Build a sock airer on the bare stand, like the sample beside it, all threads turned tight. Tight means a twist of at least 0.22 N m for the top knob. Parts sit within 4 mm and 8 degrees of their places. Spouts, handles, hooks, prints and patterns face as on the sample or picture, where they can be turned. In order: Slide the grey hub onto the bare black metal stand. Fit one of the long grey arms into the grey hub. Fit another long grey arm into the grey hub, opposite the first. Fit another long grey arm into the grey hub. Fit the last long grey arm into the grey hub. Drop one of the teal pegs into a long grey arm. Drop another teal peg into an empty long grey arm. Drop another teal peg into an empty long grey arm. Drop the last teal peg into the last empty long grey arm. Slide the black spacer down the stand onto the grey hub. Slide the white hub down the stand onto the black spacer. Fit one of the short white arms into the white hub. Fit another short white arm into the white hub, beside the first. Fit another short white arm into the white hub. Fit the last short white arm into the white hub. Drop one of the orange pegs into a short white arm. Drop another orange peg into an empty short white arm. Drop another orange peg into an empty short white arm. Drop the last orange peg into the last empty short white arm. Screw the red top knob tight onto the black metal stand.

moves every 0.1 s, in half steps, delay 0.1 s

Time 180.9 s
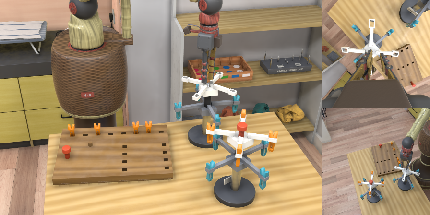C533 R538691607501600500462500407024e466594677

R394530509501480502500
R396540508499480503500
R400550508499480503500
R403552509500480500500
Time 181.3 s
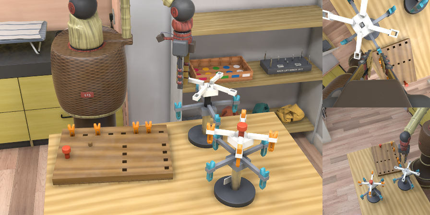C533 R516699608500600500477500403028e454586680

R406558509500480500500
R410562509501480502500
R422568506499480503500
R436572505498478501500
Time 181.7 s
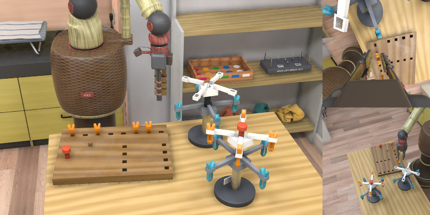C533 R496712609501600500492500400029e446584680

R453570507500480500500
R469566507500482500500
R483560503498488501500
R492554502
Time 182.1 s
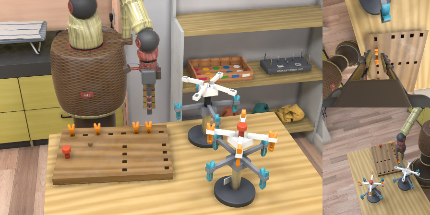C533 R488728609501600500506500400029e445588676

R498538501500498500500
R498524504
R498510504
R498500504
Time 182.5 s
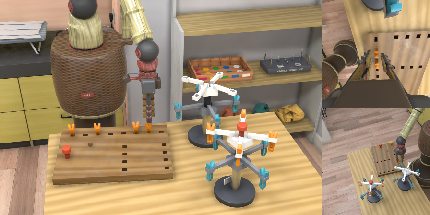C533 R487737609500600501508501400029e447593672

hold
hold
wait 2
R498496501
R500498500
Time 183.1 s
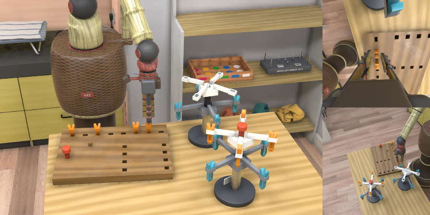C533 R487737609500600500508500400029e447593672

hold
R498496501
hold
hold
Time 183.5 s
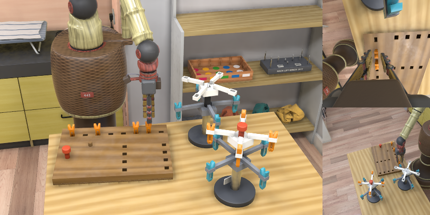C533 R488737609500600500508500400029e447593671

hold
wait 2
R497512502
R495526503500502500480
R495530503
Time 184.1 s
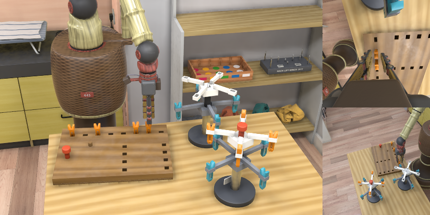C533 R487739609500600500508500400029e447594671

R497522502
R497510502
hold
hold
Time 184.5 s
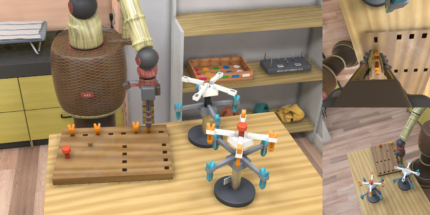C533 R487744609500600500507500400015e449597669

hold
R498498501
hold
R498496501500500500506
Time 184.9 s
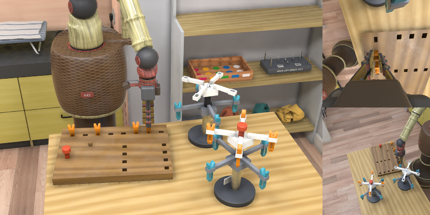C533 R487744609500600500507500400013e449597669

Re508498490
hold
hold
R498484504
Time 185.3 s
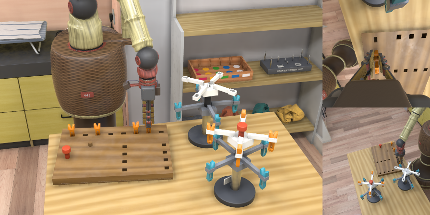C533 R487744609500600500507500400013e449596668

R499466503
R498446501
R498432501
R498420501
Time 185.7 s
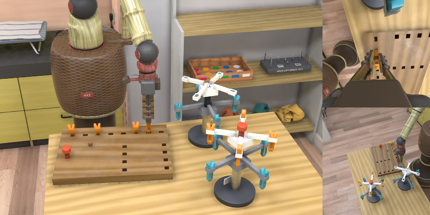C533 R487736609500600500507500400013e447593671

R498412501
R498406501
R498400501500500500500
R502400503500502500500
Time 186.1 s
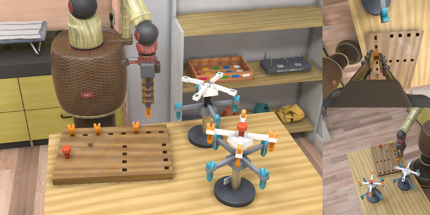C533 R487717609500600500507500400013e443584678

R509398504500506500500
R527402510500516500500
R545406517500524500500
R565416524502528499500
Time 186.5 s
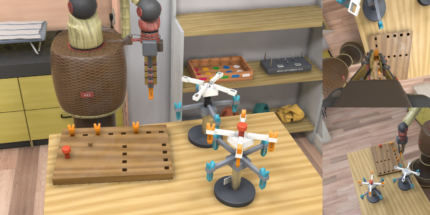C533 R491696611501600499499499400013e439577686

R577424529501528497500
R585434529501528497500
R586444531501528497500
R580458529501530497500
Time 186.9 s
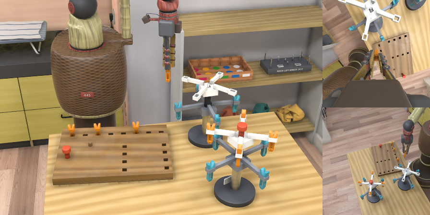C533 R508681617501600499478500402013e443574691

R572472527500532496500
R557488522500532496500
R539498519498530497500
R523506512499524498500
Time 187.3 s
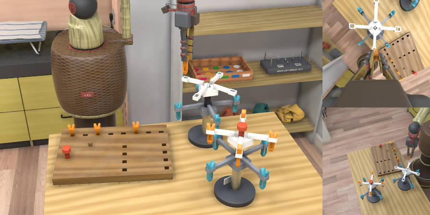C533 R523677622502600499456500410013e449575693

R509510507501516497500
R502512503501508497500
R498508501
hold
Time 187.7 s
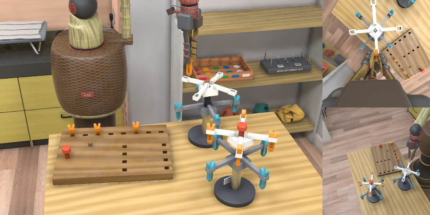C533 R526680623503600498447500415013e451577692

R498498504
hold
hold
hold
hold
